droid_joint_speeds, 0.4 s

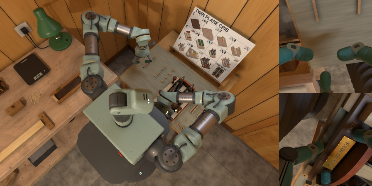R joints 86 9 -121 127 -135 81 -78, 288 -23 35, -1 -1 -100, 100 -3 -1, 65, tips 0 -12 147, 47 28 146, -47 28 146. L joints 97 57 -107 118 -120 94 -38, 427 287 150, 0 0 -100, 34 -94 0, 40, tips 0 28 133, 24 -14 132, -24 -14 133. Torso joints 427. Base. Camera -53 -159 1153, 28 27 -92, 70 -72 0

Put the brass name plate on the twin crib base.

[0.00, 0.00, 0.00, 0.00, 0.00, 0.00, 0.00, 0.55, 0.000, 0.000, 0.000, -0.009, -0.008, 0.000, 0.004, -0.003, 0.000, 0.00, 0.00, 0.00, 0.00, 0.00, 0.00, 0.00, 0.72, 0.000, 0.000, 0.000, 0.000, 0.000, 0.000, 0.000, 0.000, 0.000, 0.000, 0.000, 0.000, 0.000]
